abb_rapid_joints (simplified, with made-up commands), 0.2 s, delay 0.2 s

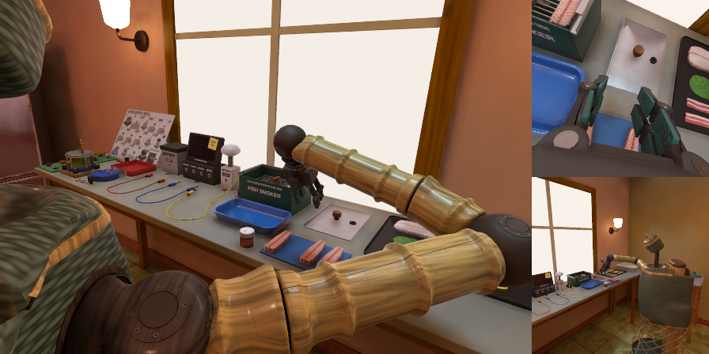R joints 112 72 87 125 71 94 74, 672 -405 986, 50 -27 -82, -42 -91 4, 48. Torso joints 464. Camera -241 -377 1335, 95 11 -31, 13 -99 3
MoveAbsJ [111.7,72.0,86.7,125.1,71.0,94.1,74.3], v10, fine, tool0;
g_MoveTo 48.3;
Set_torso [464.2];

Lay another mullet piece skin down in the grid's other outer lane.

MoveAbsJ [111.4,82.5,84.6,136.3,69.5,92.1,76.6], v300, fine, tool0;
